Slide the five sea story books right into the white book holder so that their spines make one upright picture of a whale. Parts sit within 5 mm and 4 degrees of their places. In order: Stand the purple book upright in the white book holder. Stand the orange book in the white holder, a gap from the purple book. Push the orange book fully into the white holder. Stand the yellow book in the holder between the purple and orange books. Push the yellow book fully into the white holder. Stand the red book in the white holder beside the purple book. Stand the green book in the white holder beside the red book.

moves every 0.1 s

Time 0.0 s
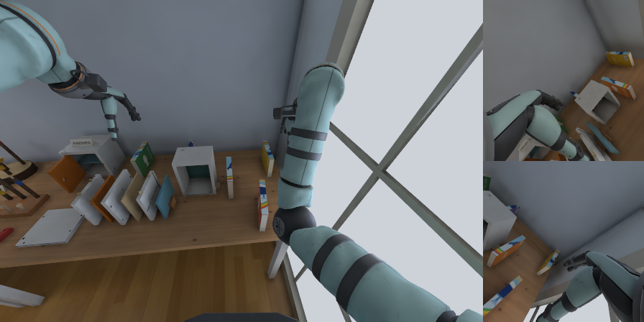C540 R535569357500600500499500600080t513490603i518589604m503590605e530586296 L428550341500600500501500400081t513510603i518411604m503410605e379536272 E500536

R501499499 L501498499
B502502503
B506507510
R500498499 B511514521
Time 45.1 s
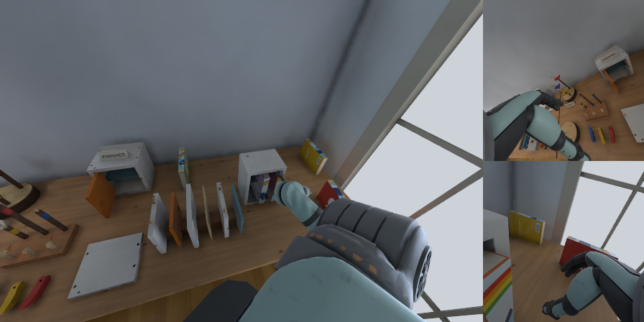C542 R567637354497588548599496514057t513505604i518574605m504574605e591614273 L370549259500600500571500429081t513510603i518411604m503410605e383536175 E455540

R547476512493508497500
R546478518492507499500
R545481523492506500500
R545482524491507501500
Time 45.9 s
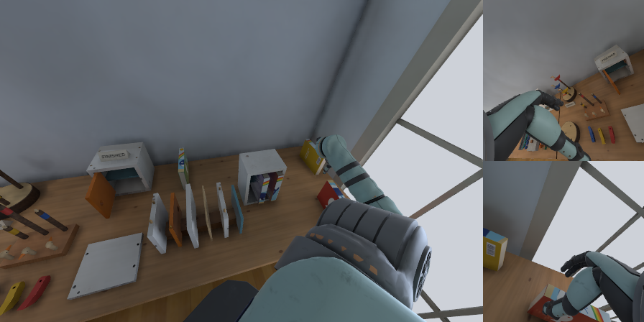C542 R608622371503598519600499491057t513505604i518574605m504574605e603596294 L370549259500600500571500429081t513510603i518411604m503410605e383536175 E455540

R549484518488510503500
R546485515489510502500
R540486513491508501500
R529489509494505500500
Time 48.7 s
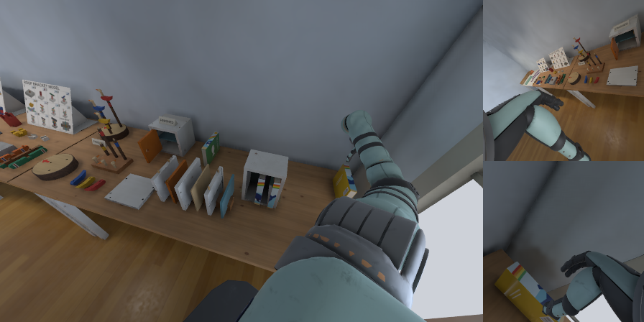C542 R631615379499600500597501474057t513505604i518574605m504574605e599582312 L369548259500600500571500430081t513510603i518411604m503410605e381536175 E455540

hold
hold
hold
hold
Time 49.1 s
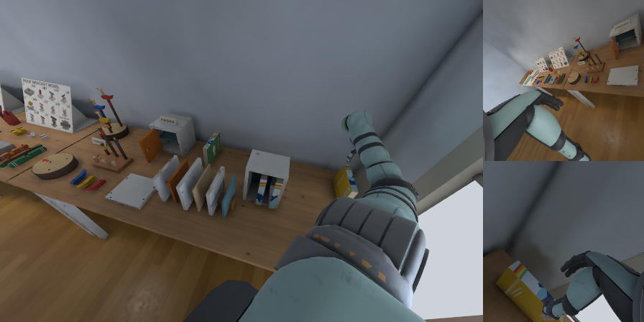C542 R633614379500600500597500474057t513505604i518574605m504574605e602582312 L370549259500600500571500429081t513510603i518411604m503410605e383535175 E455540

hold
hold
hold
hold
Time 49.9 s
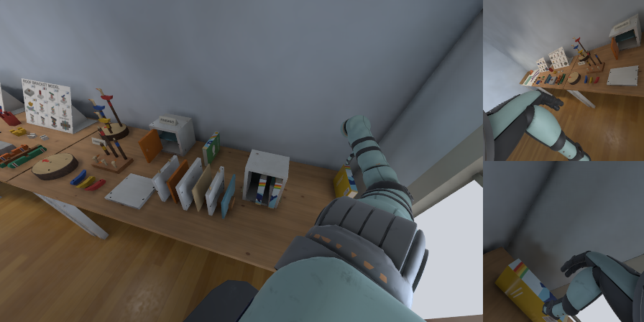C542 R633618379500600500597500474057t513505604i518574605m504574605e599586311 L370549259500600500571500429081t513510603i518411604m503410605e382536175 E455540

R505522495e488521499
R503515496e490516501
R502507497500500499500
R501500498
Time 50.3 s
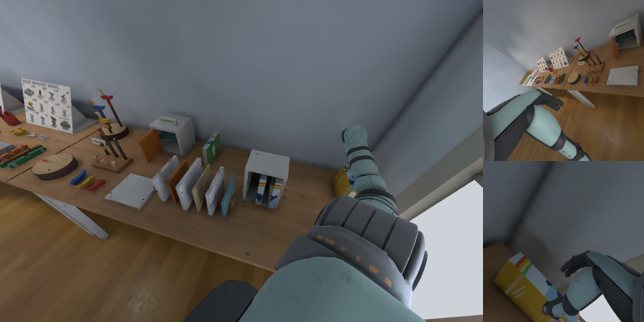C542 R635628377500600500596500473057t513505604i518574605m504574605e596593311 L370549259500600500571500429081t513510603i518411604m503410605e382536175 E455540

hold
hold
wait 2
R499498499
hold
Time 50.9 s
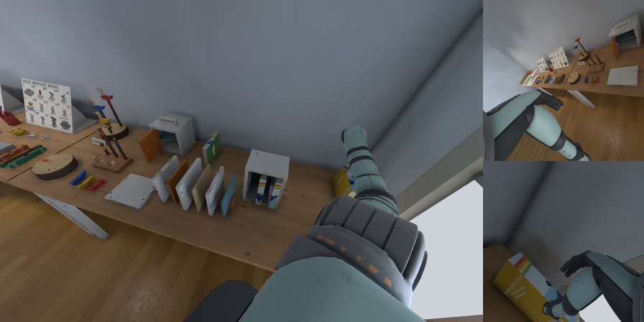C542 R635628377500600500596500473057t513505604i518574605m504574605e596593311 L370549259500600500571500429081t513510603i518411604m503410605e382536175 E455540

hold
hold
R500505498t500506500i500493500m500495500
R501512498
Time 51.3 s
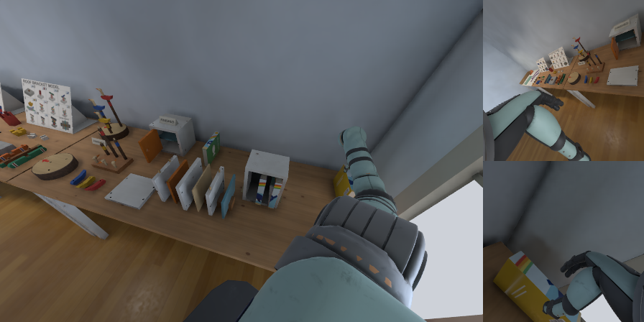C542 R635630377500600500596500473052t513507604i518571605m504572605e595593311 L370549259500600500571500429081t513510603i518411604m503410605e382536175 E455540

R501519499t500506500i500494500m500495500
R501525499t500505500i500495500m500495500
R500528499t500504500i500495500m500495500
R500527498t500504500m500495500
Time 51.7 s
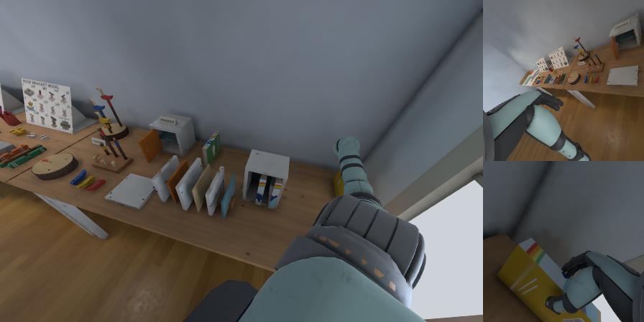C542 R635640377500600500596500473041t513512604i518565605m504566605e590598312 L370549259500600500571500429081t513510603i518411604m503410605e382536175 E455540

R501524498500500500500t500504500i500495500m500495500
R500520499t500504500m500495500
R500513499t500504500i500496500m500495500
R500507498t500504500i500496500m500495500
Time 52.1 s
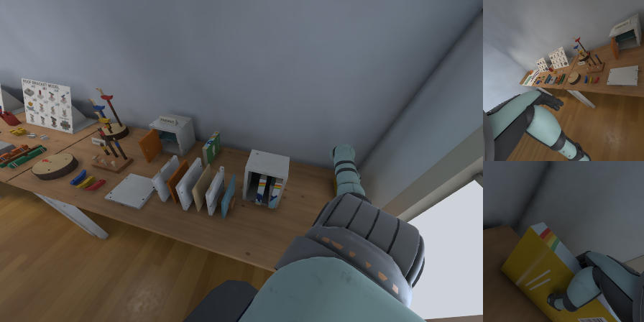C542 R636650377500600499596500473030t513517604i518560605m504560605e586601313 L370549259500600500571500429081t513510603i518411604m503410605e382536175 E455540

R500502499t500504500i500496500m500495500
Rt500504500i500496500m500495500
Rt500499500i500496500m500495500
Ri500496500m500501500
Rt500508499m500498499
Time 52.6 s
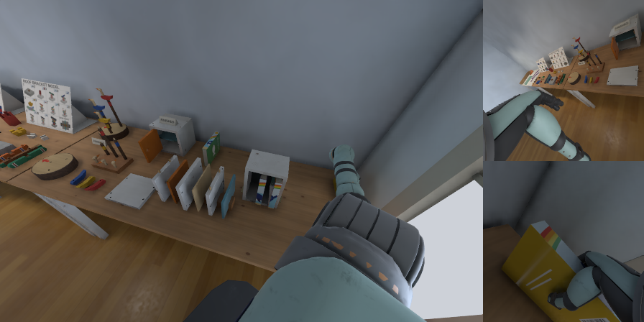C542 R636651377500600500596500473025t513518605i518555605m504556606e586601314 L370549259500600500571500429081t513510603i518411604m503410605e382536175 E455540

Rt501518496i499493498m500496498
Rt502524493i499489496m500493497
R500492498t502521493
R500484498t502522493i500486495m500491497
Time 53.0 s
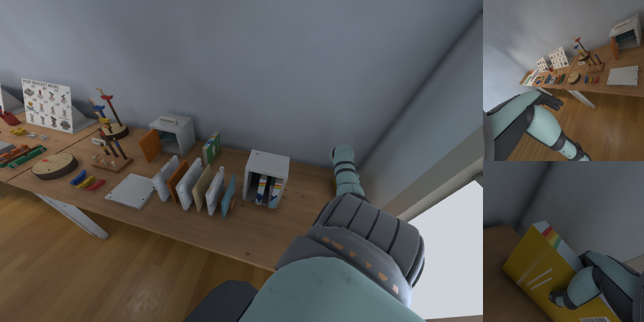C543 R636650377500600500596500473022t513521604i517556605m503556605e586601313 L370549259500600500571500429081t513510603i518411604m503410605e382536175 E455540

R500472499
R500460499t502521493
R500452499
R499448500
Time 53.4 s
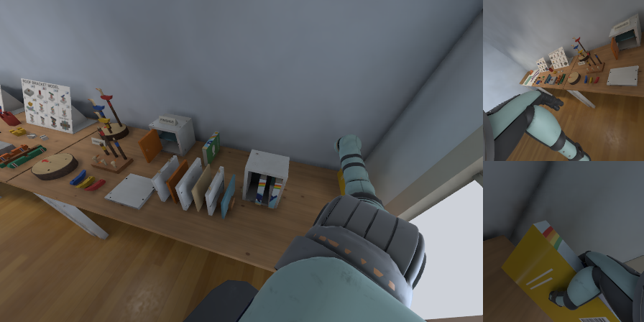C543 R635635377500600500596500473021t513521604i518555605m503556605e592597311 L370549259500600500571500429081t513510603i518411604m503410605e382536174 E455540

R499447501e519472501
R499448501e519468502
R499452501
R500459500
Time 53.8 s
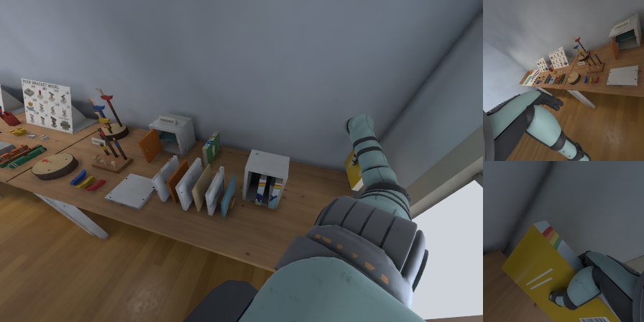C543 R635615378500600500596500473021t513521604i518555605m503556605e599585311 L370549259500600500571500429081t513510603i518411604m503410605e382536175 E455540

R500469499
R500479499
R500489498
R500494498501500500500
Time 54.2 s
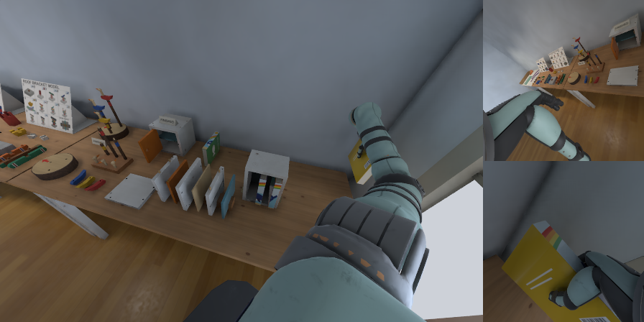C542 R635606378500600500596500473021t513521604i518555605m503556605e602579312 L370549259500600500571500429081t513510603i518411604m503410605e382536175 E455540

hold
hold
hold
hold
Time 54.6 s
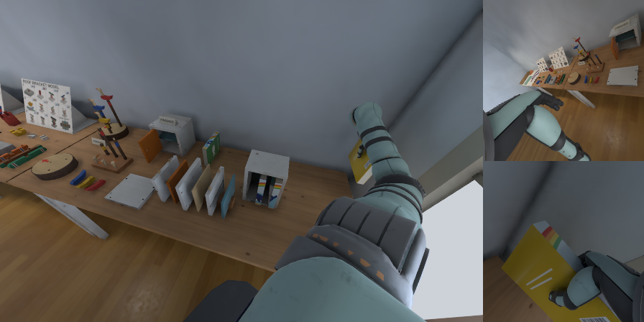C543 R635606378500600500596500473021t513521604i518555605m503556605e602579312 L370549259500600500571500429081t513510603i518411604m503410605e382536175 E455540

hold
hold
L500499498
hold
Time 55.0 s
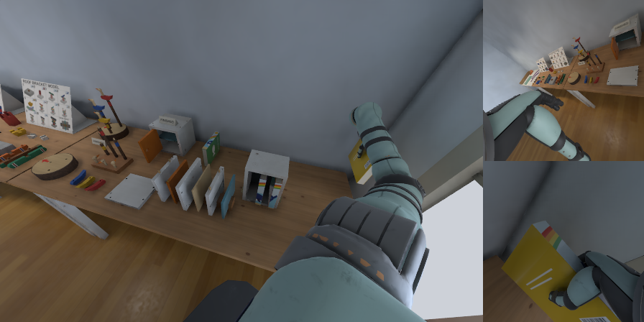C543 R635606378500600500596500473021t513521604i518555605m503556605e602579312 L370549259500600500571500429081t513510603i518411604m503410605e382536175 E455540

hold
B501502498
B505507493
R499496497 B511514487
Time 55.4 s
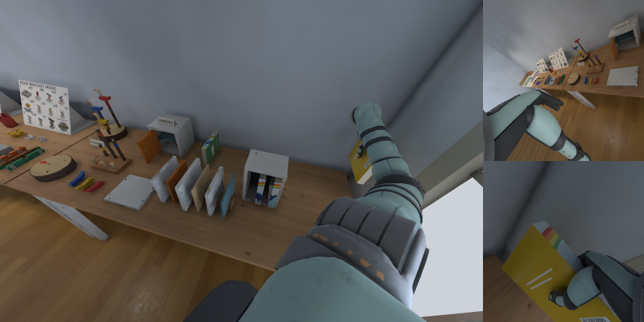C543 R634607378500600500596501473021t513521604i518555605m503556605e601579312 L369548259500600500571500429081t513510603i518411604m503410605e382536174 E455540

B517522480
B522530472
B527536466
R496495499500500500500 B532541462
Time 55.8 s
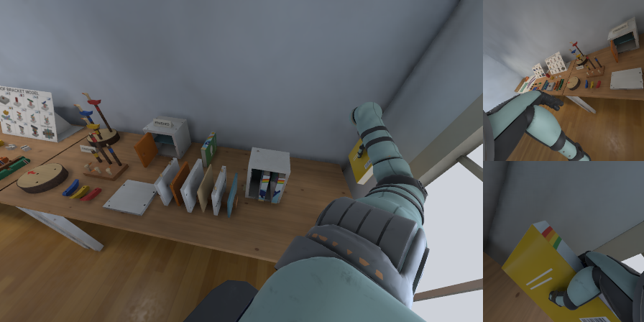C542 R634606378500600501596500473021t513521604i518555605m503556605e603579313 L369549259500600500571500430081t513510603i518411604m503410605e385536173 E455540

B535545458
B538548454
B540550451
B542552450
